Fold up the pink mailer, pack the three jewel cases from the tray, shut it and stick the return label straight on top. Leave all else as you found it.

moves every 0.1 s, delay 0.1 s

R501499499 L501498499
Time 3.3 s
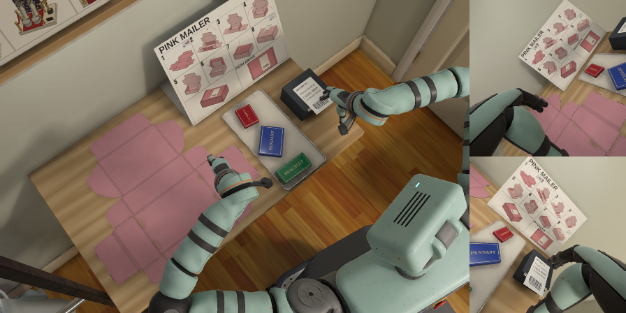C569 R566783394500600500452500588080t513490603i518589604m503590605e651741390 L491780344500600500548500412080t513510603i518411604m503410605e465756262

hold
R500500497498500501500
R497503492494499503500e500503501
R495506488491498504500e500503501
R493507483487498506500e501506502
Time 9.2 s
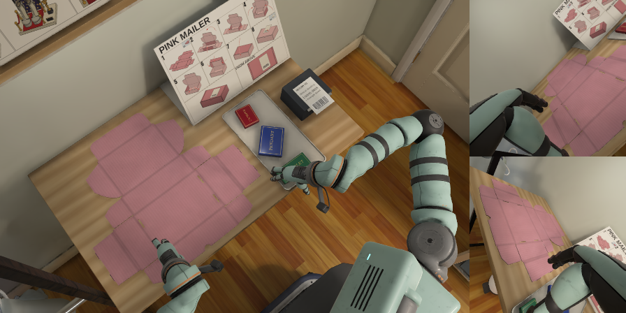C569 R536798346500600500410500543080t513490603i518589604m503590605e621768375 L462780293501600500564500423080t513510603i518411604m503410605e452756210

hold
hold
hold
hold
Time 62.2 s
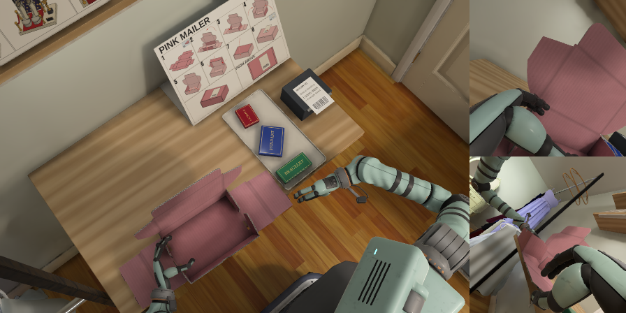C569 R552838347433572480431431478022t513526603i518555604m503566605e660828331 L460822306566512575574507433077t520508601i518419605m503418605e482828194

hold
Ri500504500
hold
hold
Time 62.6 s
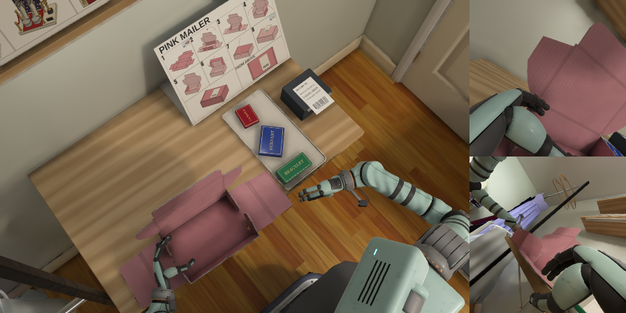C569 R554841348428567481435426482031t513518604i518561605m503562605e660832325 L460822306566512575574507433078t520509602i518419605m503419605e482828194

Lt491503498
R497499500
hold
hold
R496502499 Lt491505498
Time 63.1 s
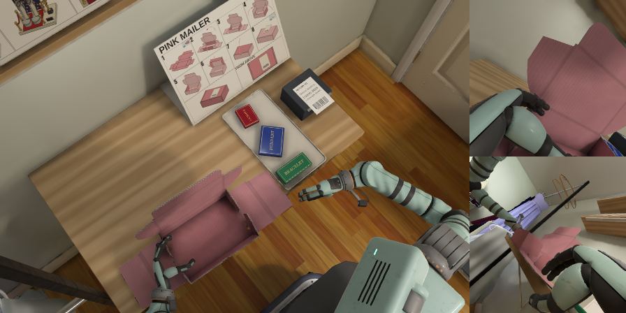C569 R553840348428567481435426482032t513517604i518562605m503562605e660832325 L460822306566512575574507433078t520510601i518419605m503419605e482828194

R488514496 Lt491503499m495499499
R480526493 Lt491505498
R477532491 Lt491502499
R478528492500501500500 Lt490504498
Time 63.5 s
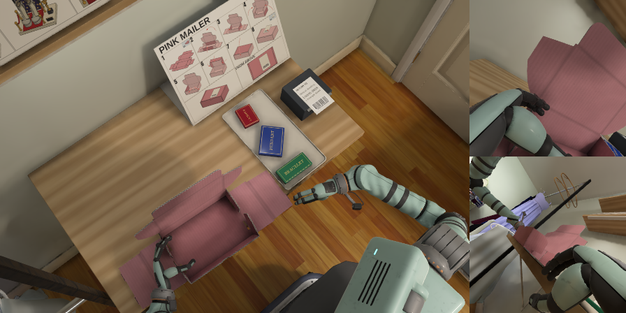C569 R549847346428567481436426482032t513517604i518562605m503562605e655835323 L460822306566512575574507433079t520511601i518419605m503419605e482828194

R484504496 L499510502t490502499m495499500
R489478498500500499500 L498510503t490504498
R492467499m500501500 L498509503t491502499
R491465498 L498509503t491504498
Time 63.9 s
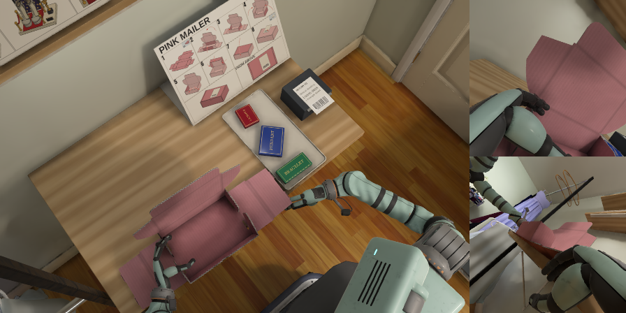C569 R542849344428567481436425483031t513517604i518562605m503561605e650838323 L460822306566512575574508433080t519511601i518419605m504419605e482828195

R487464495 Lt491501499
R483463492500499500500m500501500 Lt491503498m493499500
R477466491500496500500 Lt491501499
R471470492500493500500 Lt492503498
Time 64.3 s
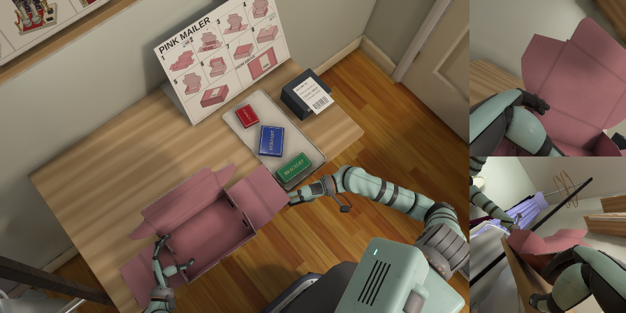C569 R537833342428567481435426482032t513517604i518562605m503561605e649833333 L459822307565511575574508434080t517512600i518419605m505418605e482829195

R466475494500489500500 Lt493500499m492500500
R462480496500486500500 L499509501500501497500t491503499
R457484496500486499500 Lt495500500
R453489496501488497500 L500509500t493502499m492501500
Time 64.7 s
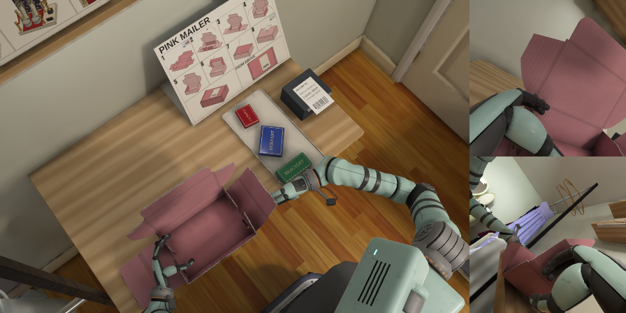C569 R523822339432567470439426472031t513517604i518562605m503561605e634830347 L459822307566511575574509433080t515512600i518419605m505418605e482829196

R454495495504492493500 Lt493498499
R459501494507495488500 Lt492500499m491501500
R469505496510497483500 Lt492499500
R477509497513499480500i500506501m500502501 L500510499t492502499
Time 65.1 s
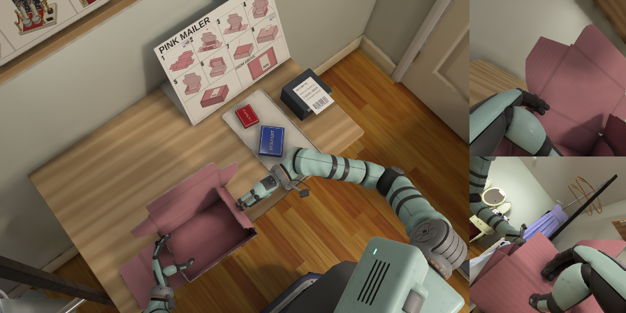C569 R505820336445575464437434460029t513517604i518557604m504560604e611822357 L459822307566512574574508433080t515511600i518419605m504418605e482829196

R484511498515501478500i500506502 Lt493500499
R488512498515501478500i500505502m500501501
R492515499515501478500i500501501 Lt493502499
R494519499515501477500i500499500 Lm491501499
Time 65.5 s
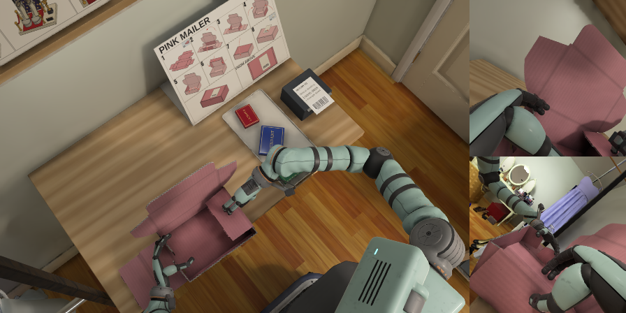C569 R499823336471594481422465448033t513517604i518563606m504563604e598805365 L459822307566511574574508433078t515509601i518419605m504418606e482829196

R495529500515501476500t500501500i500496499m500501502 Lt493503498
R496540501514501476500t500506500i500492499m500501503 Lm491502499
R497502503499500500500t500510499i500489499m500501504 L496502503500500499500m492503500
R497501503499500500500t501511499m500501504
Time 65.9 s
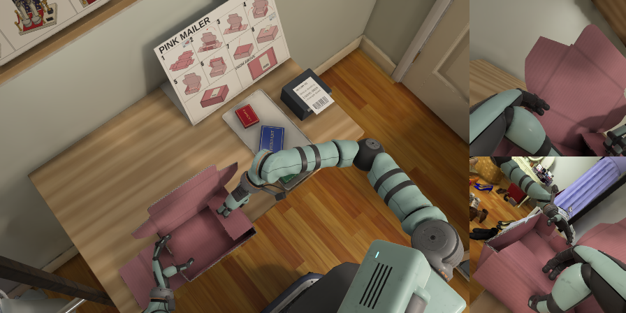C569 R497823335490599495417489446036t513515604i518566606m503562601e589795366 L459822306567511574573509433077t514508602i518419605m503418605e482829196

Rt500512498i499490498m500500501 Lt496504499m494501500
Rt500514497 Lt497501500m494500500
Ri499491498m500498499 L500504499500500498500t498501500m494499500
Rt500516497 Lt498500500m496498500
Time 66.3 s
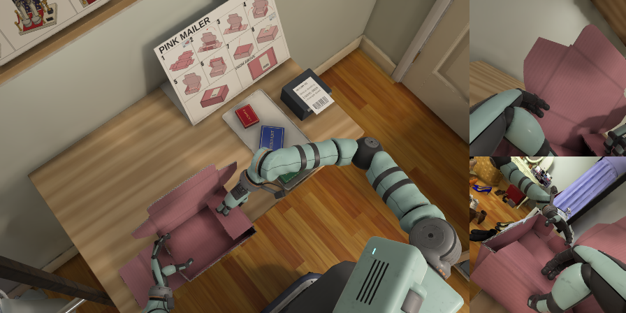C569 R497823336489599494417488446034t513515605i518561605m504563605e589795367 L459821307566512574573509433080t510512600i518419605m500420605e481828196

R500504500t501517497i500490498m500498500 Lt498499500
Rt500514497i500491498m500499500 Lt499498500m497498499
R503502502t500512498i500492499 Lm498498499
R507500504t500511498i500493499 Lt499498500
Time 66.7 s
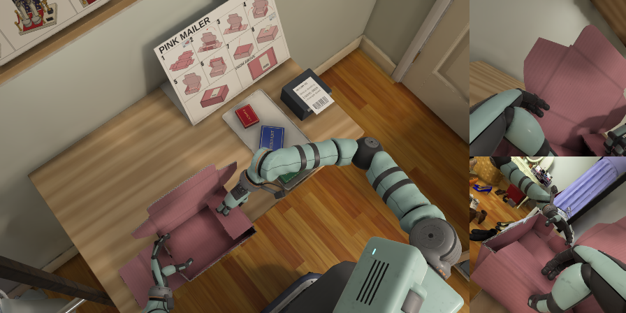C569 R497823336490599494417488446034t513515605i518561605m504563604e589795367 L459821307566512574573510433079t510511601i518419605m500419606e481828196

R507500503t500509499i500494499m500500501 L502509499500498497500
Rt500506499i500494499 L504514499500495495500t498498500m498500500
Rt500503499 L504515499500496495500t496499500
Rt500502500i500495500 Lt493501499
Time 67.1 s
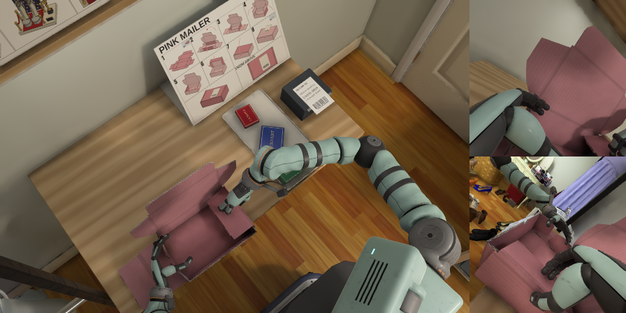C569 R498822337489599494417488446030t513520604i518561606m503564605e591794368 L458822307564511576576508435076t515506602i518419605m504417605e482828195

Rt500501500 Lt492503499
R499500500500500500500 L499499500500500500500t492504498i500501500m494502500
hold
R500500500t500502500i499495499m500499500 Lt494504498m494502500
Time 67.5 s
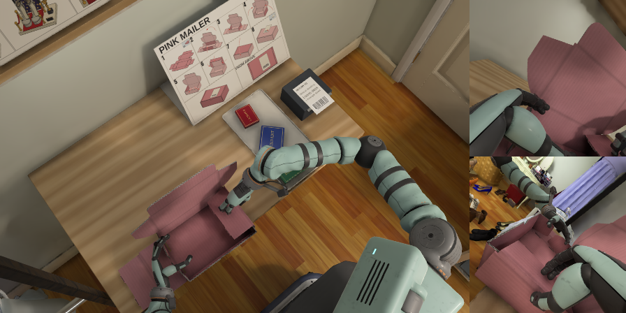C569 R498822337489599494417488446029t513520604i518561606m504563605e591794368 L458822307564513576576506435073t514505602i518419605m505418605e480826194

Lt496502499
Lm495502500
Ri500497499
Rt500502500 L502504500500499497500t498500500
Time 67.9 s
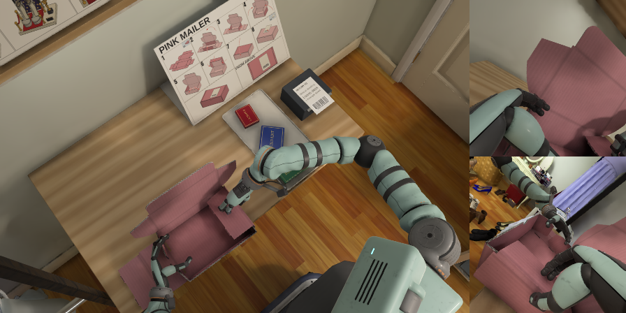C569 R498821337489599494417488446029t513519605i518560606m504563605e591794368 L458821307564512576576507435075t510507601i518420605m502419605e481827194

L503505499499499495500
Rt500501500 L504506498497499494500m497501501
Ri500498500 L504507498496499493500
R500505501499499500500 L502506499497499494500t499500500
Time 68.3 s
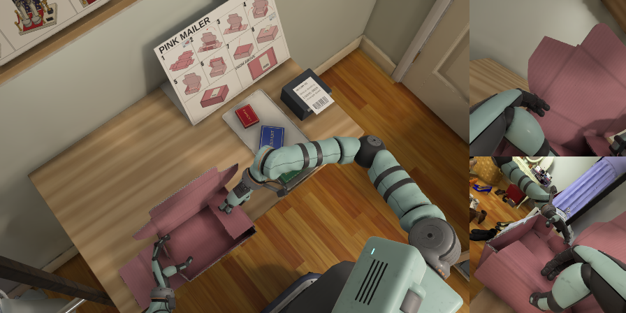C569 R498821337489599494417488446030t513519605i518560605m504563605e591794368 L459822307563511577577503436074t510507602i518420605m504421605e480826193

R499513502498498501500 L501505499m494501500
R498519502501498498500 Lt500499500
R497525502506498491500 Lt503497502
R496532502509499486500 Lt503496503
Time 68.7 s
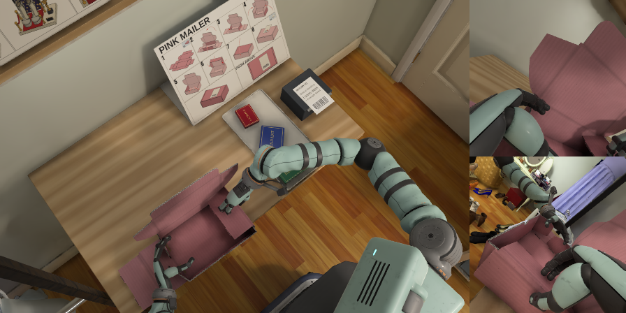C569 R498823337488599492418486445030t513519605i518560605m504562605e591795367 L460822306563510577577500437075t509506602i518420605m505418606e480825192

R497540503510500484500 Lt503496503m493503500
R497502503499500500500 L497501503500500500500m493504499
R498501503m500502502 L498501503
R498503502501500499500
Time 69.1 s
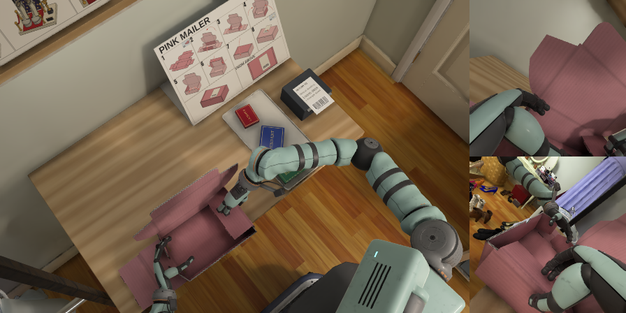C569 R497823336492600494418490443032t513517605i518561606m504562604e588794367 L460821306563510577577502437070t512503605i518420605m504420605e480825192

hold
Lm495498500
R500501500 L500504500m495497500
R501499501 L501507500500499499500
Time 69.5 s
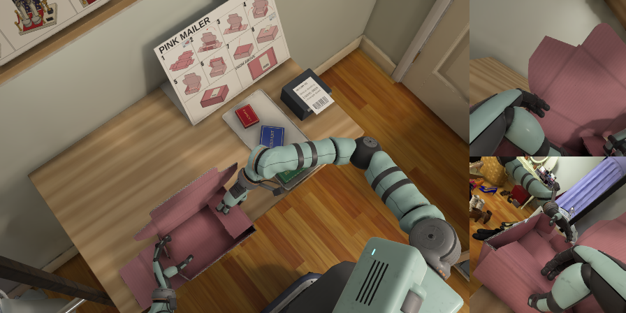C569 R497823337492600495418491443033t514516605i518560606m503563605e588793367 L459821306563510577577502437068t512502605i518420605m502422605e480825192

R502499501 L501508499501499500500m495497500
R501499501 L501507499
Lm495498500
hold
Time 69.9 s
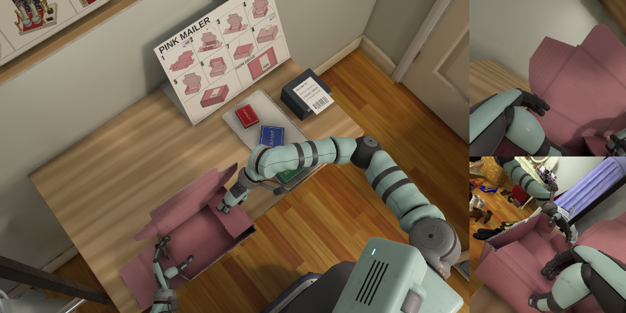C569 R497822337493600495418491443032t513517605i518561606m503563605e588793367 L459822306562510578578505438069t514502605i518420605m503419605e482827192

R500500500 Lt499501499
Lt498501499m494500500
hold
R502500501
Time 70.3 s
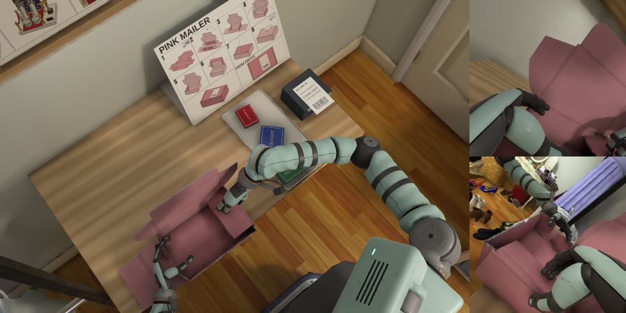C569 R497822337493600495418491443032t513517605i518561606m503563605e588793367 L459822306562511578578505437069t514501605i518420605m504419605e482827192

hold
Lt498501500
hold
Lt497501500m493501500
Lt498499500i500501500m495501500
L500506502500500497500t499495500i500505500m498504500
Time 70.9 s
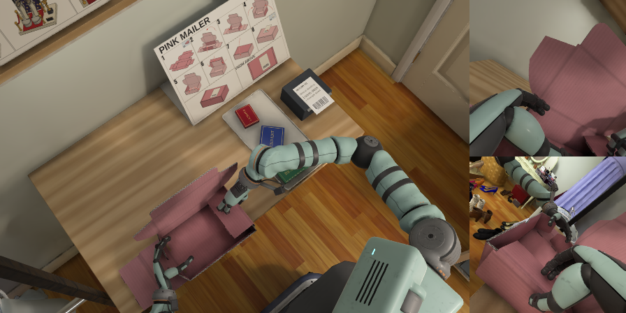C569 R497822337493600495418491443032t513517605i518561606m503563605e589793367 L459822306562511578578505437071t513503604i518420605m504419605e482827192

L499507504501500498500t500495500m499505500
L499506504502500499500t500495500i500505500m498505500
L498505504503500500500i500501500m497501500
L498505503t500485500i500509500m496504500
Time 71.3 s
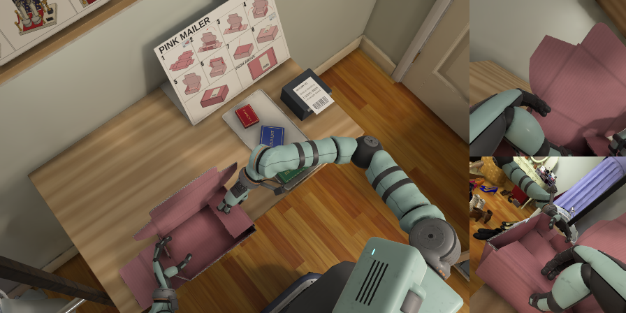C569 R497822337493600495418491443032t513517605i518561606m503563605e589793367 L459823307562509578578508438059t513497605i518426605m507425605e484829194

Lt501473497i500517499m496508499
Lt501473496i499518498m496510499
Lt501488498i500507499m496506499
Lt500505501i500496500m496500500
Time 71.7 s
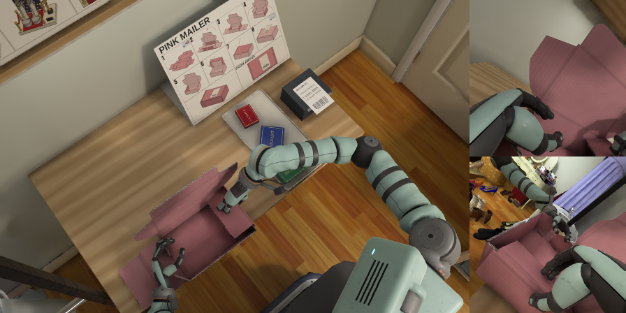C569 R497822337493600495418491443032t513517605i518561606m503563605e589793367 L458823307561509579578510438022t514472602i517442604m507433604e485831196

L501504501t499512502i500492501m497498500
R501500500500500500500 Lt499514502i500491501m496497501
R505498502495500507500 Lt499511501i500493501m496497501
R510496505488499517500 Lt500508500i500495500
